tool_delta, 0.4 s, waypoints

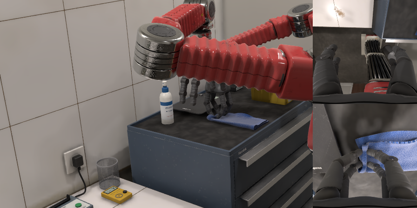R 189 610 1659, -1 100 0, 72 1 -70, 9, tips 18 -12 148, 18 12 147, -18 12 147, -18 -14 149. L 103 395 1254, 0 100 0, 66 0 75, 126, tips 18 74 147, 18 -74 147, -18 -74 147, -18 74 147. Camera 629, -3 32 95, 100 8 0

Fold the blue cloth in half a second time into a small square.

R500505503500500500492t500503499i500492501m500497500r500505498 L500499500500500500500
